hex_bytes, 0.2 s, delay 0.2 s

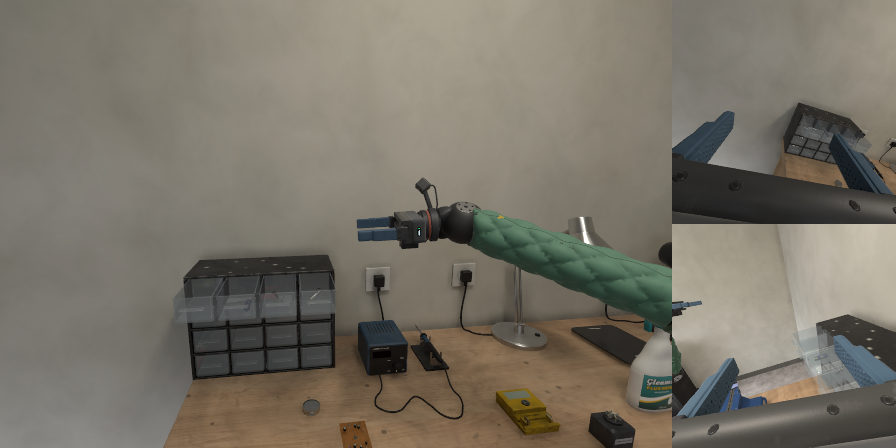R 56 141 696, -100 7 4, 4 -1 100, 110. L -535 100 271, -5 7 100, 99 -11 6, 110. Camera 363, 0 18 98, 100 1 0

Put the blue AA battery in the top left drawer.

7F881B83B7CB7CE81F5D18007FE800800800800000
